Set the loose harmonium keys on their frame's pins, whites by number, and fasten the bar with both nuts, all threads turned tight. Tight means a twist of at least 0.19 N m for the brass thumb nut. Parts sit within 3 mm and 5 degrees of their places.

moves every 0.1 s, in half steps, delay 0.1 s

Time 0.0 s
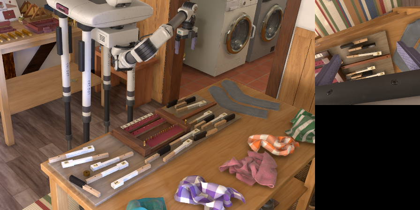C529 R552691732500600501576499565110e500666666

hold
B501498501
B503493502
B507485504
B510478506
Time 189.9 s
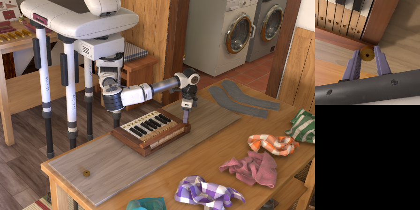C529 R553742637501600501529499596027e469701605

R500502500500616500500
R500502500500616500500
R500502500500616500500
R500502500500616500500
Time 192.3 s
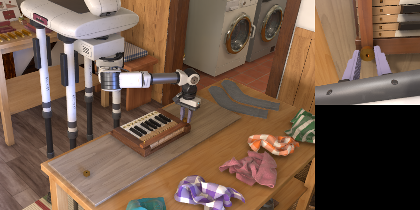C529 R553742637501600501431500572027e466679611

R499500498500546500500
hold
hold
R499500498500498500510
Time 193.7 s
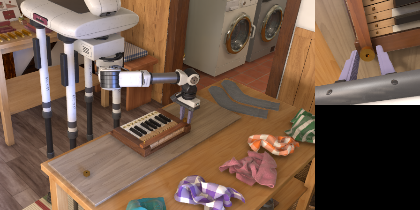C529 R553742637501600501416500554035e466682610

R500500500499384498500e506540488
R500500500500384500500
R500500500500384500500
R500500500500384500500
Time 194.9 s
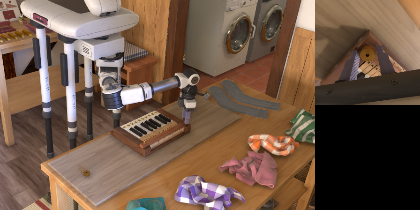C529 R553742637501600501531501405035e469698606

R500500500500386500500e497496500
R500500500500384500500e496488501
R500498500500384500500
R501500502502384499500
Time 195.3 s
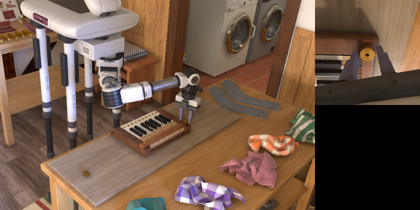C529 R553742637501600501595500470035e469698606

R500502500500384500500e498494501
R500500500500384500500
R500498500500386500500
R500502500500384500500e500498500
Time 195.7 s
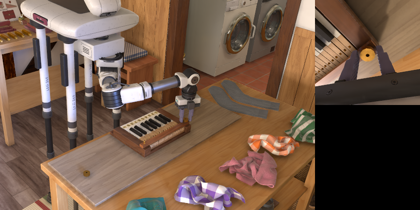C529 R553742637501600501585499552035e469700606

R500502500500384500500e497482502
R500498500500384500500
R500500500500386500500
R500500500500392500494
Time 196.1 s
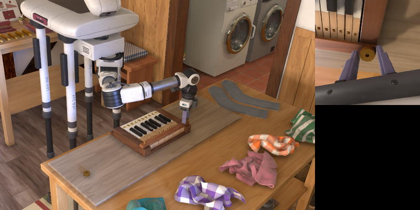C529 R553742637501600501527499596035e469698606

R500500500500432500500
R500500500500474500500
hold
R500500500
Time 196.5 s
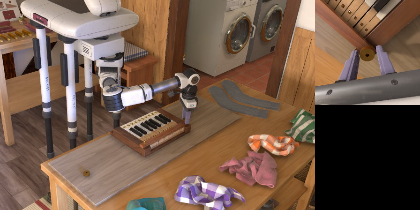C529 R553742637501600501476499597035e470701605

R500500500500502500494
hold
R500500500500500500494
hold
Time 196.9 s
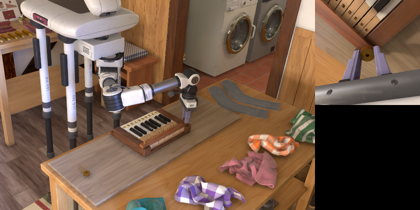C529 R553742637500600501476499597025e470701605

hold
R500500500500508500500
R500500500500548500500
R500500500500590500500
R500500500500610500500
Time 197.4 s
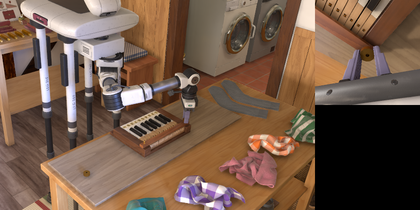C529 R553742637501600501510499600025e469699606

R500500500500614500500
R500500500500616500500
R500500500500616500500
R500500500500616500500
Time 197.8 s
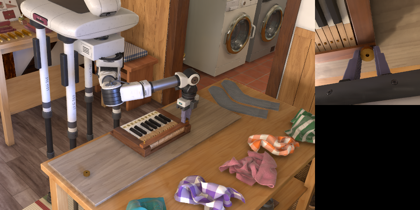C529 R553742637501600501581499558025e468694606

R500500500500616500500
R500500500500616500500
R500500500500616500500
R500500500500616500500
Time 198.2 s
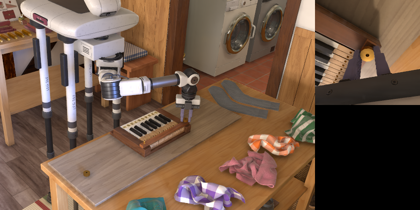C529 R553742637501600501599499488025e467689608

R500500500500616500500
R500500500501616502500e500490503
R499500498501616502500
R500500500500616500500e500508497
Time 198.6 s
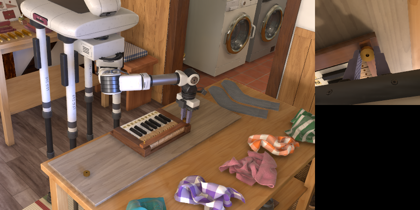C529 R553742637501600501547501412025e466683609

R500500500500616500500
R500500500500616500500e500500500
R500500500500616500500e500506497
R500500500500616500500
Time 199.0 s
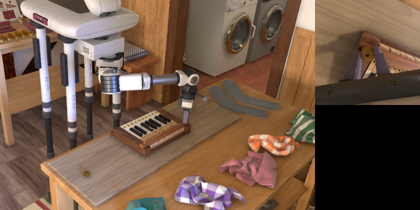C529 R553742637501600501464501407025e466684609

R500500500500616500500e502506499
R499500498500616500500
R500500500500614500500e500502500
R500500500500616500500e499502498
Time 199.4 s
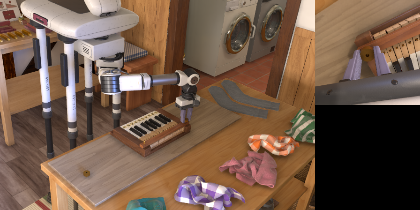C529 R553742637501600501410501456025e466684609

R500500500500616500500e500500500
R500500500500616500500e499504498
R499500498500616500500
R499500498500616500500
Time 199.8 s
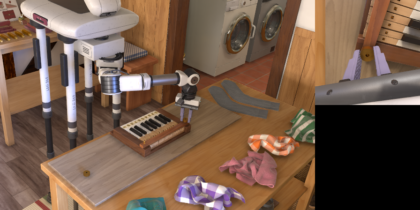C529 R553742637501600501412500548025e466683609

R499500498500608500500e496470511
R499500498500568500500
R499500498500526500500
hold
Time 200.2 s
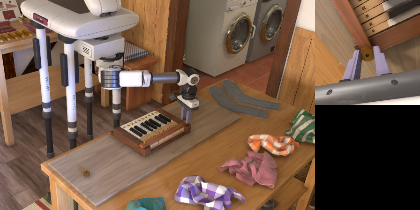C529 R553742637501600501448500585025e466679611

hold
R499500498500500500510
hold
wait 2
R500500500
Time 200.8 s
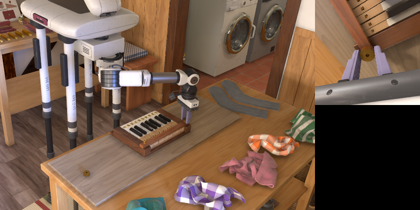C529 R553742637501600501449500586035e466679611

hold
R501500502500490500500
R500500500500452500500
R500500500500410500500
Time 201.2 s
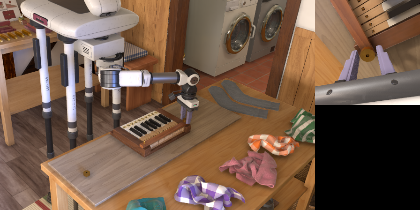C529 R553742637501600501443500582035e466680611

R500500500500388500500
R500500500500384500500
R500500500500384500500e506540488
R501500502500384500500
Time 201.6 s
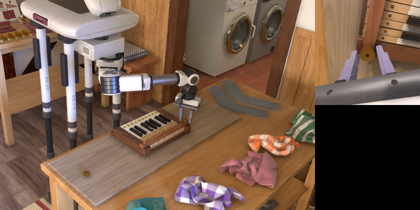C529 R553742637501600501401501515035e467688608

R501500502500384500500
R500500500500384500500
R499500498500384500500
R500500500500384500500e505532493
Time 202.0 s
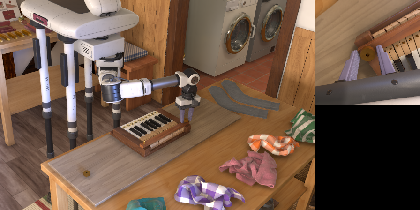C529 R553742637501600501424501435035e468694606

R500500500500384500500
R500502500500384500500
R500500500500384500500e499504498
R500500500500384500500e498490501
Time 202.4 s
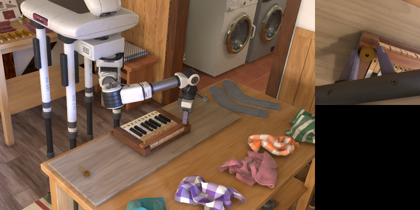C529 R553742637501600501488501401035e469699606

R500500500500384500500
R501500502500384500500e504510499
R501500502500384500500e498492501
R500500500500386500500
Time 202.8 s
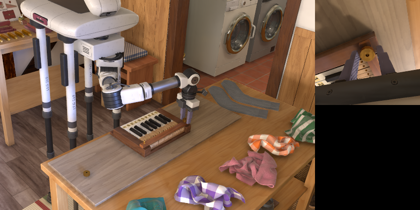C529 R553742637501600501575500434035e469698606

R500500500500386500500
R500500500502384499500e500502500
R500500500500384500500e496488501
R499500498500384500500
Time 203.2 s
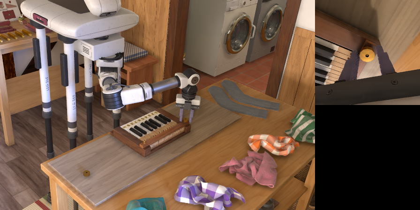C529 R553742637501600501599499512035e469698606

R500500500500384500500
R500502500500384500500e498492501
R500500500500384500500
R500498500500384500500
